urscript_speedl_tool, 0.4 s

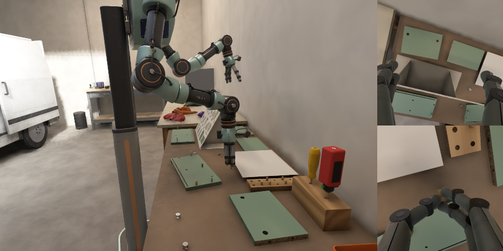R 152 376 823, 4 100 -3, -16 -3 -99, 0, tips 0 -7 145, 12 9 147, -12 2 144. L 279 84 1399, 23 97 -2, 28 -9 -96, 126, tips 0 75 145, 12 -74 147, -12 -74 147. Base. Camera 458, -1 25 97, 100 4 0

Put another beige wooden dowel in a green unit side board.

speedl(in_tool([-0.110, -0.033, -0.009, -0.03, 0.04, -0.68]), a=5) # right
rq_move(255) # right
set_thumb([0.000, 0.000, 0.000]) # right
set_index([0.000, 0.000, 0.000]) # right
set_middle([0.000, 0.000, 0.000]) # right
speedl(in_tool([0.000, 0.000, 0.000, 0.00, 0.00, 0.00]), a=5) # left
rq_move(0) # left
set_thumb([0.000, 0.000, 0.000]) # left
set_index([0.000, 0.000, 0.000]) # left
set_middle([0.000, 0.000, 0.000]) # left
set_base([0.000, 0.000, 0.000])
